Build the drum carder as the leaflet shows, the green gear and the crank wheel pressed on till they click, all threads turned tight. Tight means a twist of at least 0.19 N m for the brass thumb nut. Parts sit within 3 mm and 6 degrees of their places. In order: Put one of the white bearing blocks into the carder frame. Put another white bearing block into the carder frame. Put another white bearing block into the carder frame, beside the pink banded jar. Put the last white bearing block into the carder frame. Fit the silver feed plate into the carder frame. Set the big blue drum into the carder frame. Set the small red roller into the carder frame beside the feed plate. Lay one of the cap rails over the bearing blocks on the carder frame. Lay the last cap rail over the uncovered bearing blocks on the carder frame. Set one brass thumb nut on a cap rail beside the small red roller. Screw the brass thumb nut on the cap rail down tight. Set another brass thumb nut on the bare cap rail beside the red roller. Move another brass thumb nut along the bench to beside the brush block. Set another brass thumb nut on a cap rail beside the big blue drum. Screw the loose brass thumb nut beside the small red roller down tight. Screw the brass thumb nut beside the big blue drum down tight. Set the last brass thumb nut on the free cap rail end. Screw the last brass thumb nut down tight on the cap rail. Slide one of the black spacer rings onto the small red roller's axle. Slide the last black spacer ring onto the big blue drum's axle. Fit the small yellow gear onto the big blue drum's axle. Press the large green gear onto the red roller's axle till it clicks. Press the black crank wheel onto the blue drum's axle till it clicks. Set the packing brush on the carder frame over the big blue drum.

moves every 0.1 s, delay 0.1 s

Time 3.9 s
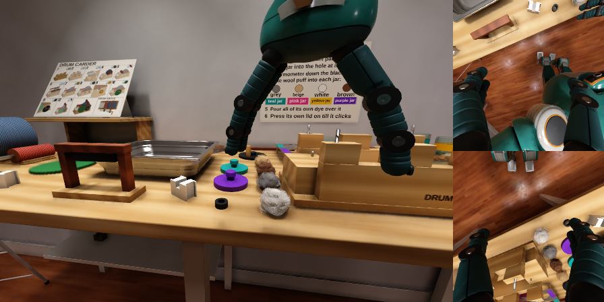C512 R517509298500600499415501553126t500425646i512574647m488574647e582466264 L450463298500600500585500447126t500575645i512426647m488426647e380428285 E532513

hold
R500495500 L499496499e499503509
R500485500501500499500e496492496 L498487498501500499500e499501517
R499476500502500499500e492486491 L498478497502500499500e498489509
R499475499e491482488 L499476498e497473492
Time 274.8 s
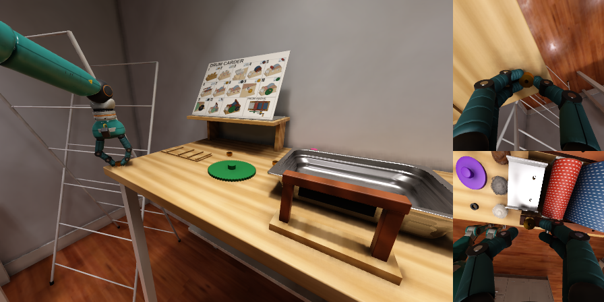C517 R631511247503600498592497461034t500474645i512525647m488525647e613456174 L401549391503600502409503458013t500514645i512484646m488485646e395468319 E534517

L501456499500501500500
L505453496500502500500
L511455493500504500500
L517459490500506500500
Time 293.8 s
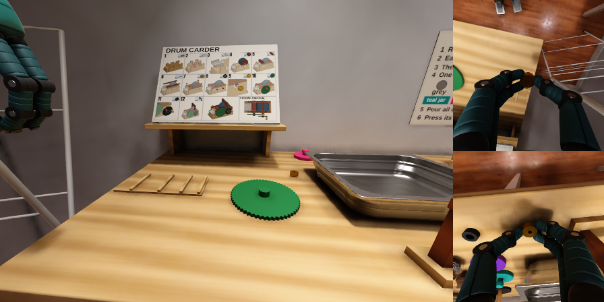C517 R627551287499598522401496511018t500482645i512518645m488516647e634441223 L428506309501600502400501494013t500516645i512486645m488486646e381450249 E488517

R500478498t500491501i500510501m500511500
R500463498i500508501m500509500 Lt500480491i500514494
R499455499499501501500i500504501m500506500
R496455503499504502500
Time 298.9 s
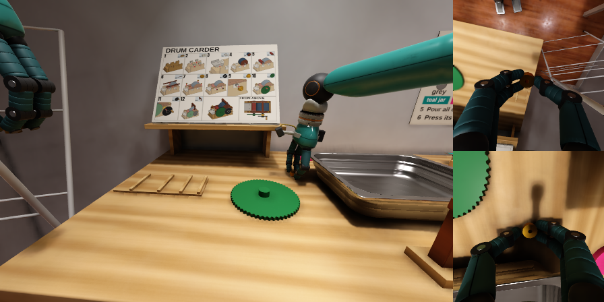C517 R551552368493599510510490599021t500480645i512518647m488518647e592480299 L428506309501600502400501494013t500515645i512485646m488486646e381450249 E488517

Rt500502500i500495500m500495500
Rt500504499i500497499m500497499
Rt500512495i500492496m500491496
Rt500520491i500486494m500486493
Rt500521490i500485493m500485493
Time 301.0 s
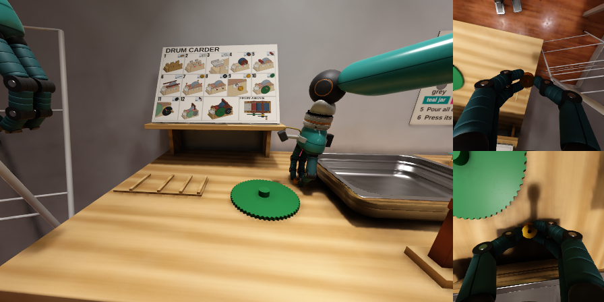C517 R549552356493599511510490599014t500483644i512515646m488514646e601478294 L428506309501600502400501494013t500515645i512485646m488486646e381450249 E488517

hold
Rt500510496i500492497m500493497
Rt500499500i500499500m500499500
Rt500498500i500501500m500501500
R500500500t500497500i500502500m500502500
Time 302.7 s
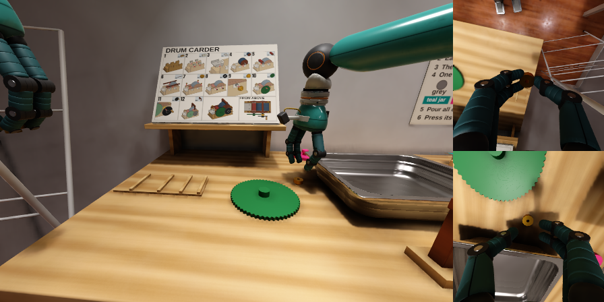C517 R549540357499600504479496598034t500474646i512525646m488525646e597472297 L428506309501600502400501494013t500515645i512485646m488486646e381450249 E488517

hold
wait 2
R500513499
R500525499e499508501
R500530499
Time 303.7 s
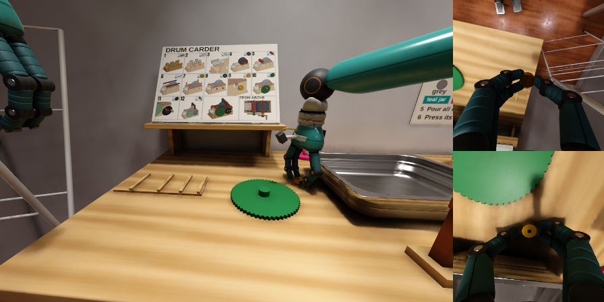C517 R549552357499600504479496598034t500474646i512525646m488525646e596477297 L428505309501600502400501494013t500515645i512485646m488486646e381450249 E488517

hold
Rt500504500i500496500m500496500
Rt500505500i500495500
Rt500505500m500496500
Rt500505500i500495500m500496500
Rt500505500i500495500m500496500
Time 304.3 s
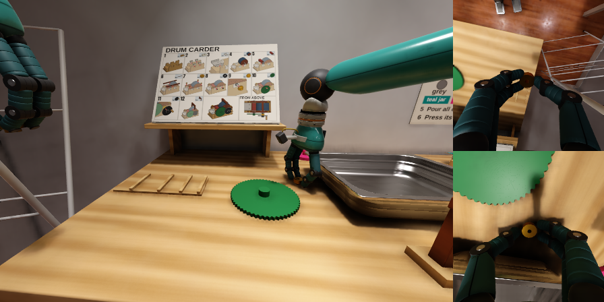C517 R549552356499600504479496598025t500479645i512521646m488521646e596477297 L428506309501600502400501494013t500515645i512485646m488486646e381450249 E488517

Rt500505500i500495500m500496500
Rt500505500i500495500m500496500
Rt500499500i500501500m500496500
Rt500499499m500496500
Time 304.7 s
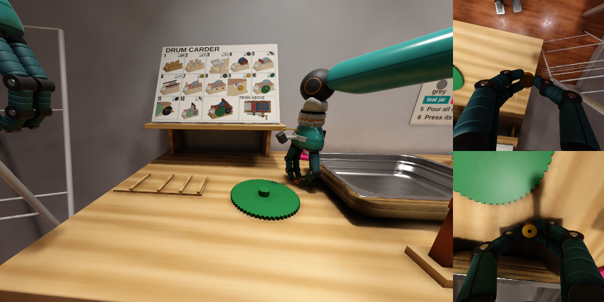C517 R549552356499600504479496598017t500483646i512518647m488517646e596477297 L428506309501600502400501494013t500515645i512485646m488486646e381450249 E488517

Ri500500499m500495500
Rt500507498i500494498m500498499
Rt500514495i500490497m500494497
Rt500513496i500491498m500496498
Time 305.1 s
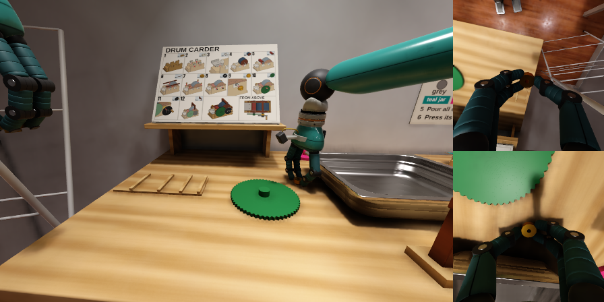C517 R549552356499600504479496598016t500483645i512518646m488514647e596477297 L428506309501600502400501494013t500515645i512485646m488486646e381450249 E488517

Rt500513495i500490497m500493497
Rt500514495i500487496m500491497
Rt500514494i500486495m500490496
hold
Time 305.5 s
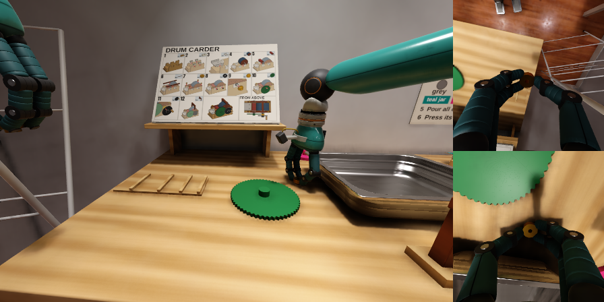C517 R549552356499600504479496598014t500485645i512518647m488514646e596477297 L428506309501600502400501494013t500515645i512485646m488486646e381450249 E488517

R500498500 L500498500
R500486499 L500486500
R500472499 L500476500
R500460500500498500500 L500481500
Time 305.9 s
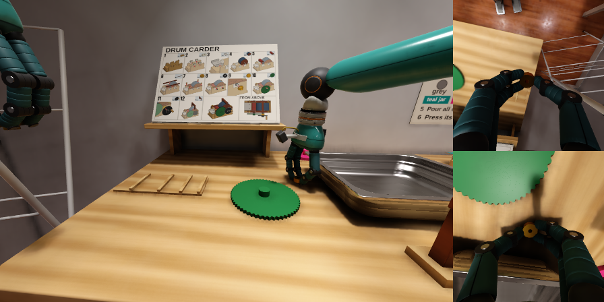C517 R549548356499600504479496598014t500485645i512518647m488514646e597474297 L428502309501600502400501494013t500515645i512485646m488486646e382448249 E488517

R499455499500496500500 L500494499
R498455497500491499500
R496458493499487499500e501478498
R493462489499483499500
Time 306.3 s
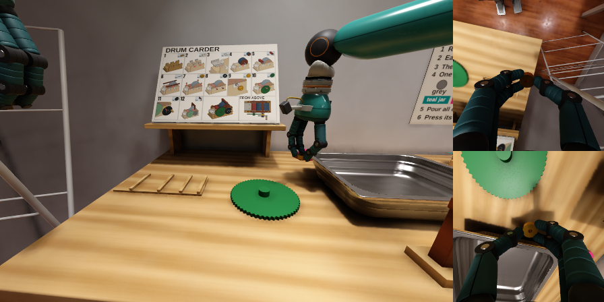C517 R549529355499600504470496595014t500485645i512518647m488514646e598466296 L428499309501600502400501494013t500515645i512485646m488486646e382447249 E488517

R491465486500480499500
R488469482500477499500
R486472479500475499500
R484476476499473499500
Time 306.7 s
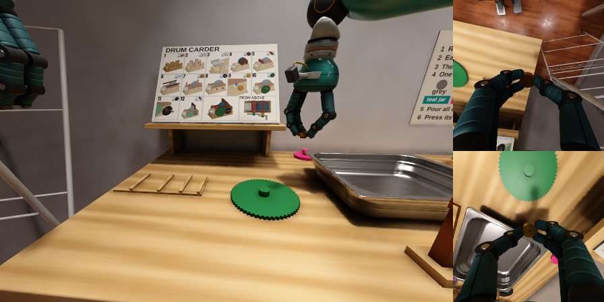C517 R544515349499600504442497581014t500485645i512518647m488514646e599460295 L428499309501600502400501494013t500515645i512485646m488486646e382447249 E488517

R483479474499472499500
R481479472500472499500
R481479472500472499500e497488499
R481479472499472499500e495488499
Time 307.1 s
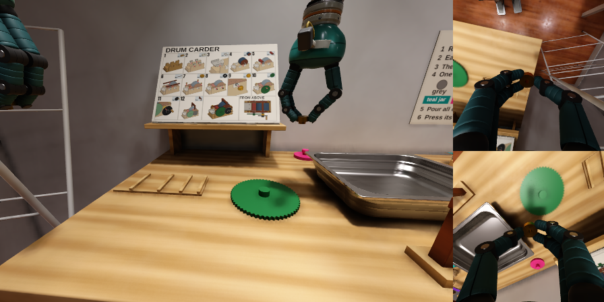C517 R536504336499600503411498546014t500485645i512518647m488514646e598455294 L428499309501600502400501494013t500515645i512485646m488486646e382447249 E488517

R483481474499474499500e495490500
R490489484499484499500
R497498495
Rt500513495i500485494
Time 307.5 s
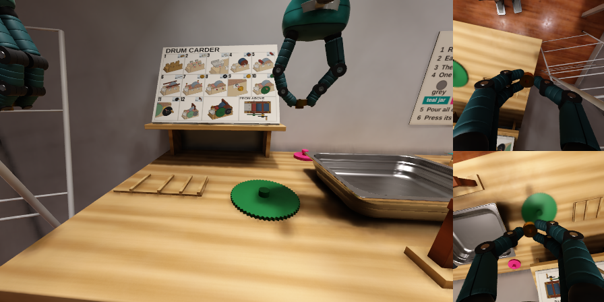C517 R531499329500600502403500523014t500485645i512518647m488514646e597453295 L428499309501600502400501494013t500515645i512485646m488486646e382447249 E488517

R500499500500500501500
hold
R500500500
hold
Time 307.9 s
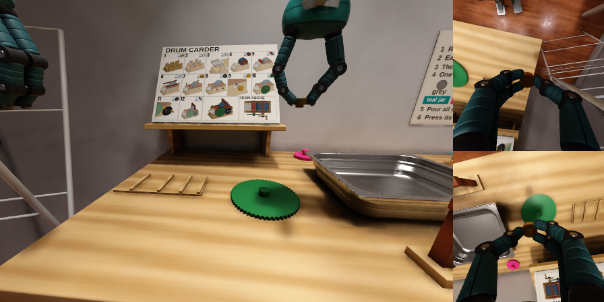C517 R531499329499600502403499523014t500485645i512517646m488514646e597453294 L428499309501600502400501494013t500515645i512485646m488486646e382447249 E488517

R500501501
hold
hold
hold
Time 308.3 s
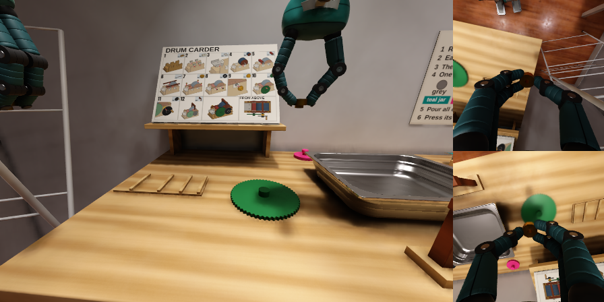C517 R531499329499600502403499523014t500485645i512517646m488514646e597453294 L428499309501600502400501494013t500515645i512485646m488486646e382447249 E488517

hold
B499497500
B499494499
B498492498
B498489498
B497486498
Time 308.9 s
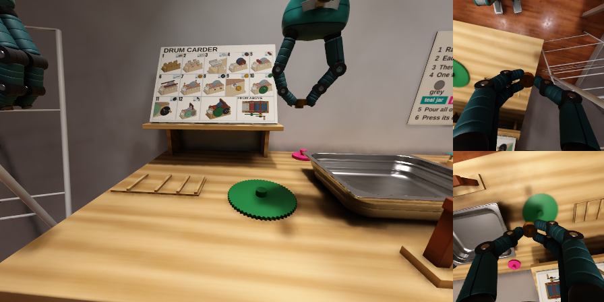C517 R531499329499600502403499523014t500485645i512517646m488514646e597453294 L428499309501600502400501494013t500515645i512485646m488486646e382447249 E488517

B496484498
B496481497
B495478496
B495476496
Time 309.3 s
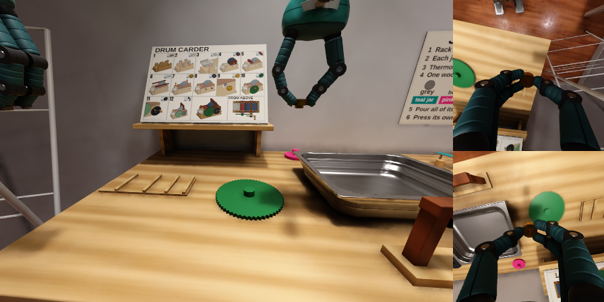C517 R531499329499600502403499523014t500485645i512517646m488514646e598453294 L428499309501600502400501494013t500515645i512485646m488486646e384447249 E488517

B494474496
B494472495
B493470495
B493469495
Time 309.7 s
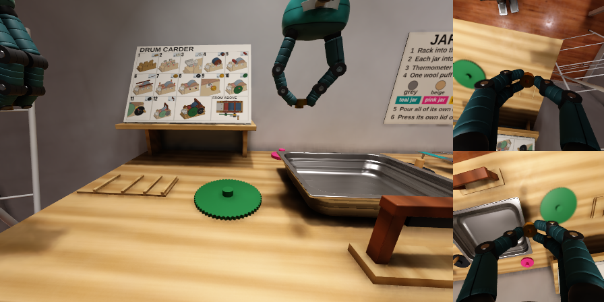C517 R531499329499600502403499523014t500485645i512517646m488514646e597453294 L428499309501600502400501494013t500515645i512485646m488486646e382447249 E488517

B492467495
B492465494
B492464494
B492462494
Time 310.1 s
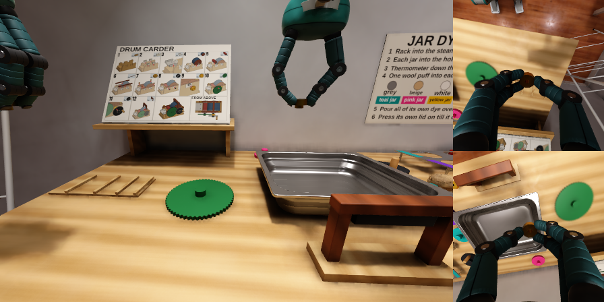C517 R531499329499600502403499523014t500485645i512517646m488514646e599453294 L428499309501600502400501494013t500515645i512485646m488486646e384447249 E488517

B491461494
B491461493
B491461493
B491460493
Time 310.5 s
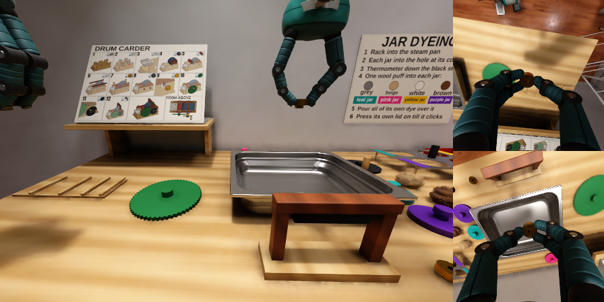C517 R531499329499600502403499523014t500485645i512517646m488514646e597453294 L428499309501600502400501494013t500515645i512485646m488486646e382447249 E488517

B491460494
B491460494
B491460493
B491461493
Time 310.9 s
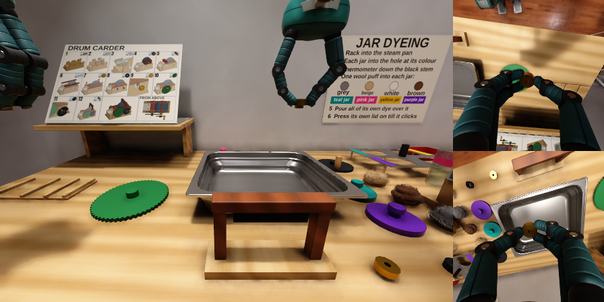C517 R531499329499600502403499523014t500485645i512517646m488514646e597453294 L428499309501600502400501494013t500515645i512485646m488486646e382447249 E488517

Rm500492497 Lt500479490m500514495 B491461494
B491462494
B492463494
B492465494
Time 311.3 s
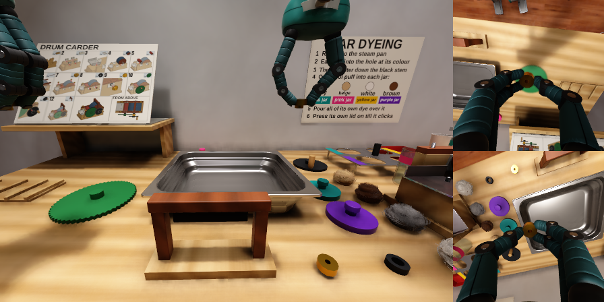C517 R531499329499600502403499523014t500485645i512517646m488514646e599453294 L428499309501600502400501494013t500515645i512485646m488485647e384447249 E488517

B492466494
B492468495
Lm500516493 B493469495
B494471495
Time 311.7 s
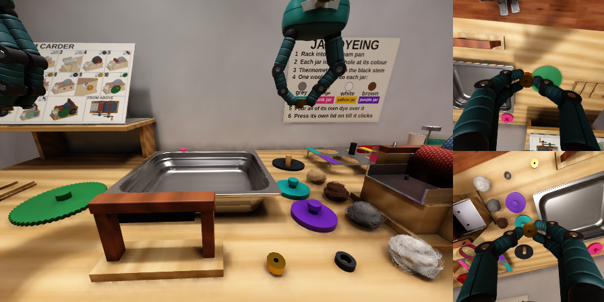C517 R531499329499600502403499523014t500485645i512517646m488514646e597453294 L428499309501600502400501494013t500515645i512485646m488485647e382447249 E488517

B494473495
B494475496
B495477497
B496480497
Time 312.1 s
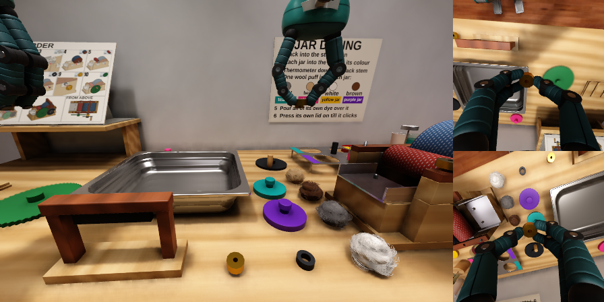C517 R531499329499600502403499523014t500485645i512517646m488514646e598453294 L428499309501600502400501494013t500515645i512485646m488485647e383447249 E488517

B496483497
B497486497
B497488498
B498491499
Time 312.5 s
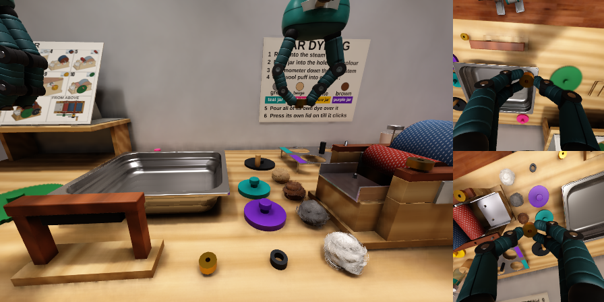C517 R531499329499600502403499523014t500485645i512517646m488514646e597453294 L428499309500600502400501494013t500515645i512485646m488485647e383447249 E488517

B499493499
B499496499
hold
B500498500
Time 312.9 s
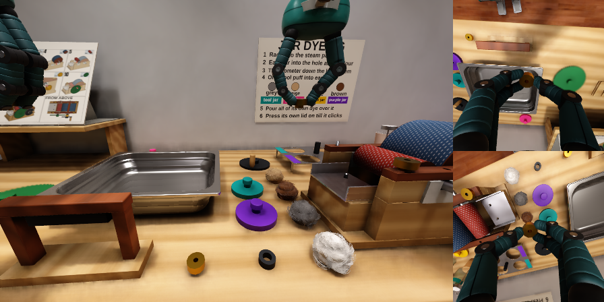C517 R531499329499600502403499523014t500485645i512517646m488514646e597453294 L428499309500600502400501494013t500515645i512485646m488485647e382447249 E488517

B500496499
B499492499
B499489498
B499487498
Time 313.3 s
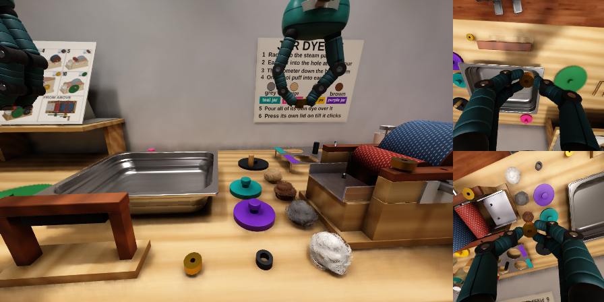C517 R531499329499600502403499523014t500485645i512517646m488514646e598453294 L428499309501600502400501494013t500515645i512485646m488485647e383447249 E488517

Rt500513495i500485493 L501499500 B499485498
B499482497
B499479496
B498477496
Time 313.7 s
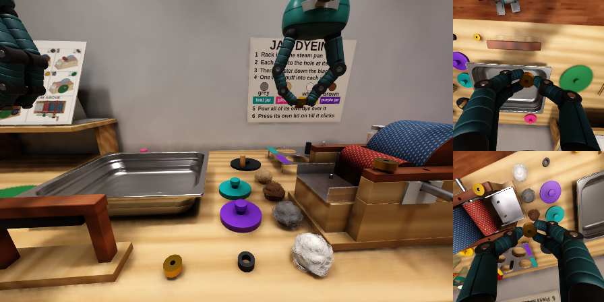C517 R531499329499600502403499523014t500484645i512516645m488514646e599453294 L428499309501600502400501494013t500515645i512485646m488485647e384447249 E488517

B498475496
B498472496
B498470496
B497469495
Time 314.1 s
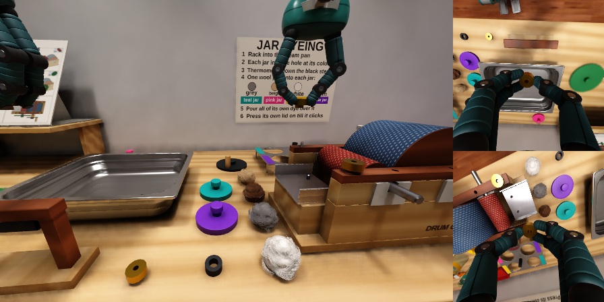C517 R531499329499600502403499523014t500484646i512516645m488514646e599453295 L428499309501600502400501494013t500515645i512485646m488485647e384447249 E488517

B497467494
B497466494
B498465495
B498463495
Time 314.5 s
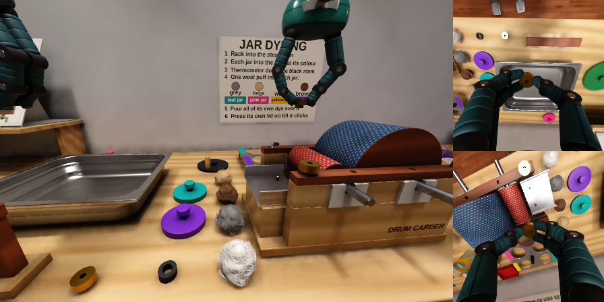C517 R531499329499600502403499523014t500484646i512516645m488514646e597453294 L428499309501600502400501494013t500515645i512485646m488485647e382447249 E488517

B497462494
B497461493
B497460493
B497460494
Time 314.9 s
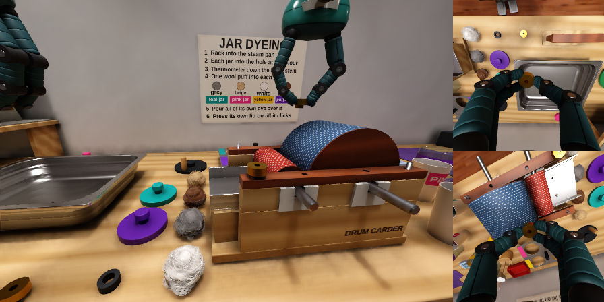C517 R531499329499600502403499523014t500484646i512516645m488514646e599453294 L428499309501600502400501494013t500515645i512485646m488485647e384447250 E488517

B497460494
B497460494
Ri500486495 B497460493
B496460493
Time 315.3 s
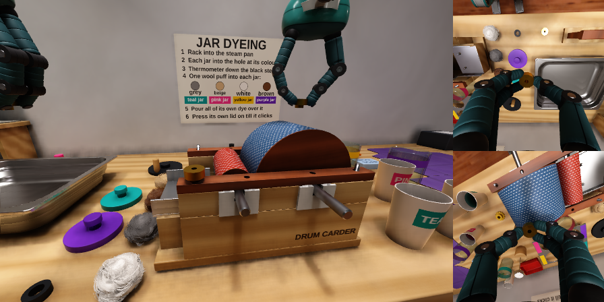C517 R531499329499600502403499523014t500484646i512516645m488514646e599453294 L428499309501600502400501494013t500515645i512485646m488485647e384447250 E488517

B497461494
B497461494
B497462494
B497463494
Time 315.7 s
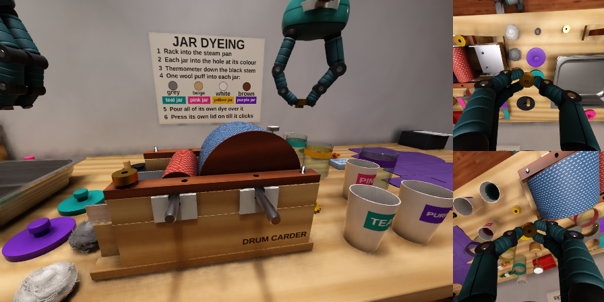C517 R531499329499600502403499523014t500484646i512516646m488514646e599453294 L428499309501600502400501494013t500515645i512485646m488485647e384447249 E488517

B497465494
B497466495
B498468495
B498469495
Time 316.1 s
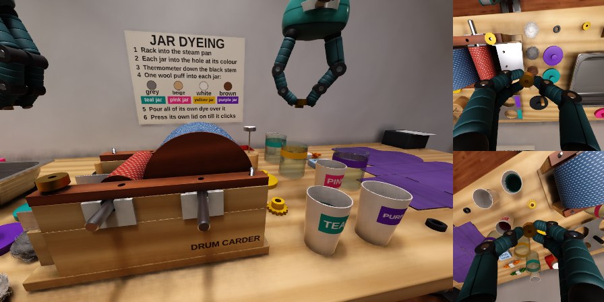C517 R531499329499600502403499523014t500484646i512516646m488514646e597453294 L428499309501600502400501494013t500515645i512485646m488485647e382447249 E488517

B498471495
B498473496
B498475496
B498478496
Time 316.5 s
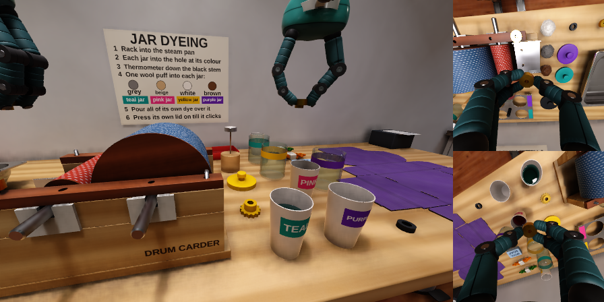C517 R531499329499600502403499523014t500484646i512516646m488514646e598453294 L428499309500600502400501494013t500515645i512485646m488485647e383447249 E488517

B499480497
B499482498
B499485498
B499488498
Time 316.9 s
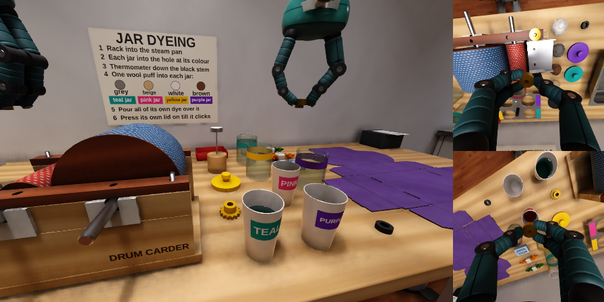C517 R531499329499600502403499523014t500484646i512516646m488514646e597453294 L428499309501600502400501494013t500515645i512485646m488485647e383447249 E488517

B499490498
B499493499
B500496499
hold
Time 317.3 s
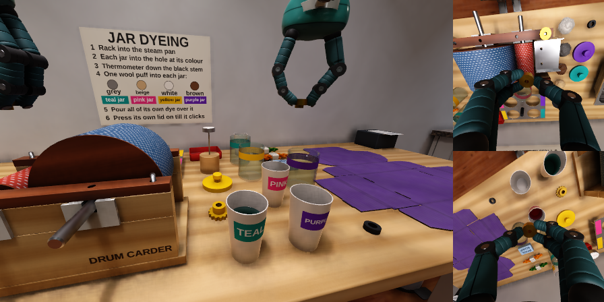C517 R531499329499600502403499523014t500484646i512516646m488514646e597453294 L428499309500600502400501494013t500515645i512485646m488485647e382447249 E488517

hold
hold
hold
hold
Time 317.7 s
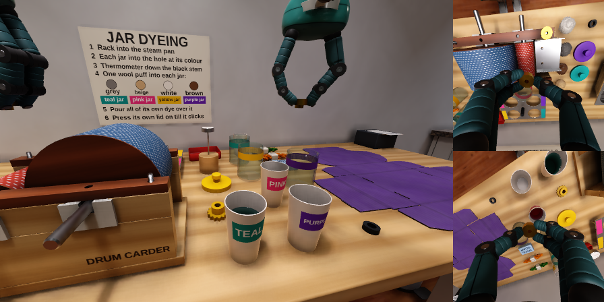C517 R531499329499600502403499523014t500484646i512516646m488514646e597453294 L428499309501600502400501494013t500515645i512485646m488485647e382447249 E488517

hold
hold
E503500
E520500
E550500
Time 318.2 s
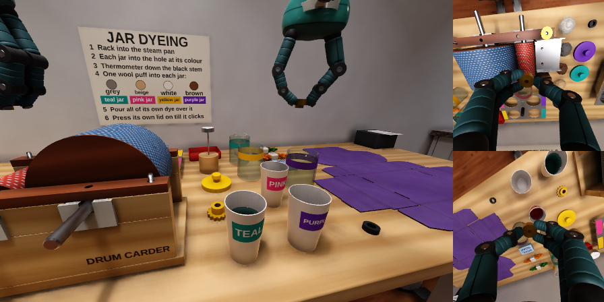C517 R531499329499600502403499524014t500484646i512516646m488514646e597453294 L429499309501600502400501495013t500515645i512485646m488485647e382447250 E489517

E584500
E610500
E620500
E612500
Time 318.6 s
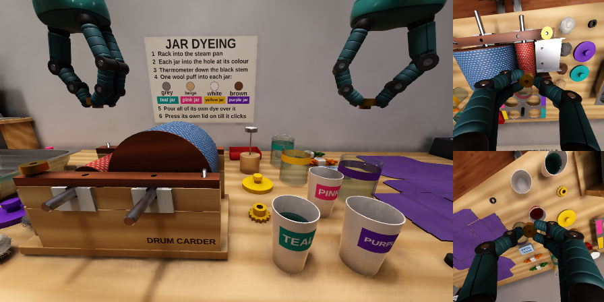C517 R568499307500600502421499561014t500484646i512516646m488514646e613453248 L466499330501600502407501536013t500515645i512485646m488485647e399447295 E512517

E586500
E551500
hold
hold
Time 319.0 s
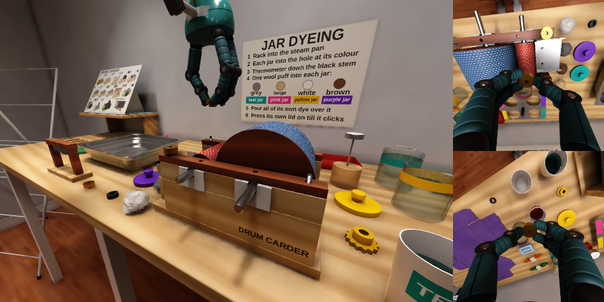C517 R586499284501600502441499581014t500484646i512516646m488514646e613453215 L495499335502600501421501561013t500515645i512485646m488485647e421447320 E529517

hold
hold
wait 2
B499499500
B495494499
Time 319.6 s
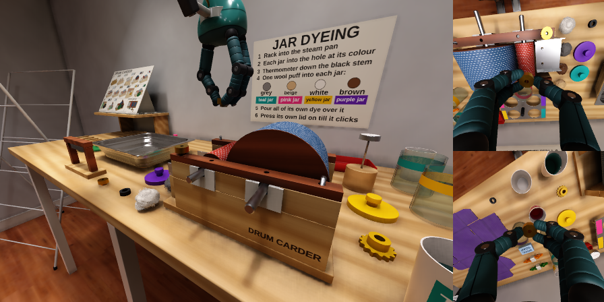C517 R586499283501600502442499582014t500484646i512516646m488514646e613453213 L496499335502600501422501562013t500515645i512485646m488485647e422447321 E530517

B490486497
B486481496
B486481496
B491488498
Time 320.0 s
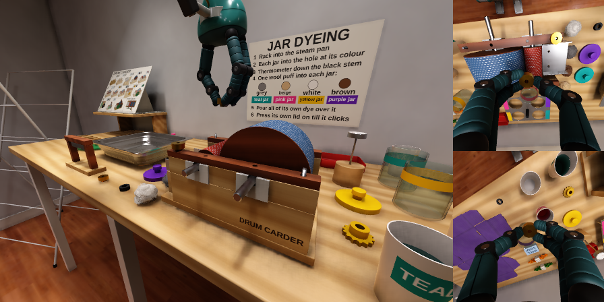C517 R587499283500600502443498582014t500484646i512516646m488514646e612453215 L496498335502600501422500562013t500515645i512485646m488485647e421447323 E530517

hold
Rt500514494i500487495m500493498
hold
hold
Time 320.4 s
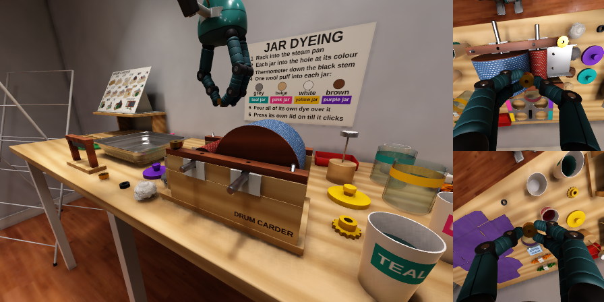C517 R586499283501600501442499582014t500484645i512516646m488514646e613453212 L496499335502600501422501562013t500515645i512485646m488485647e422447321 E530517

hold
hold
hold
hold
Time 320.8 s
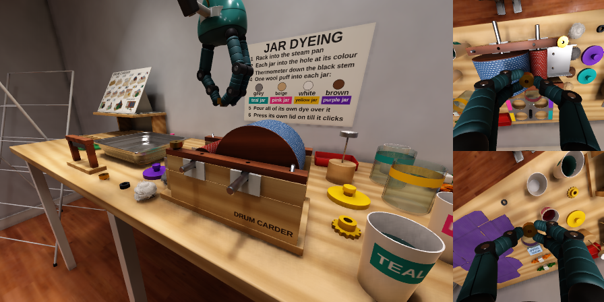C517 R586499283501600502442499582014t500484645i512516646m488514646e613453213 L496499335502600501422501562013t500515645i512485646m488485647e422447321 E530517

hold
hold
L494504519499493500500
L489509538499487499500
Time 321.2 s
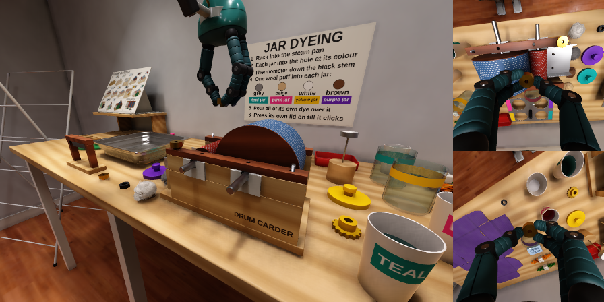C517 R586499283501600502443499582014t500484645i512516646m488514646e613453213 L495499338502600501419501559013t500515645i512485646m488485647e422448322 E530517

L486516545499485499500
L487519542499485499500
L489523539499486499500
L490524534499488499500
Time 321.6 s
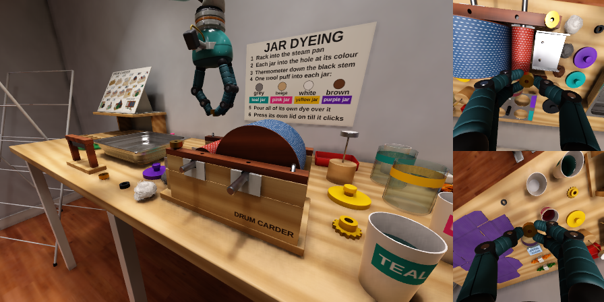C517 R586499283501600502442499582014t500484645i512516646m488514646e613453213 L490507356503600499408503540013t500515645i512485646m488485647e422453323 E530517

L494522521
L498515507501498500500
L500508500
L500503499
